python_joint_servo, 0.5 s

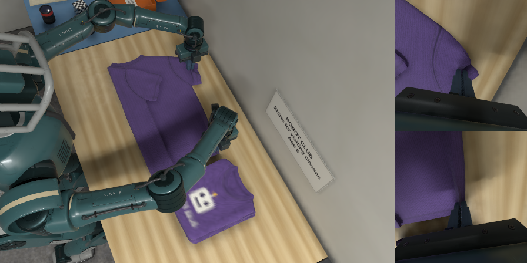R joints 102 15 -117 59 -67 76 -55, 588 -120 15, 0 0 -100, 100 7 0, 4. L joints 99 20 -117 45 -67 80 -66, 627 233 14, 0 0 -100, 100 6 0, 3. Torso joints 257. Base. Camera 243 -544 1134, 25 40 -88, 93 -36 10
right.servo_j([1.780, 0.256, -2.042, 1.034, -1.170, 1.330, -0.960])
right.gripper.move(0.004)
left.servo_j([1.724, 0.353, -2.043, 0.783, -1.166, 1.393, -1.150])
left.gripper.move(0.003)
torso.move(0.257)
base.move(0.000, 0.000, 0.000)

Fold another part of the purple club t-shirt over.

right.servo_j([1.800, 0.276, -2.045, 1.083, -1.186, 1.305, -0.932])
right.gripper.move(0.001)
left.servo_j([1.764, 0.391, -2.050, 0.876, -1.189, 1.365, -1.101])
left.gripper.move(0.001)
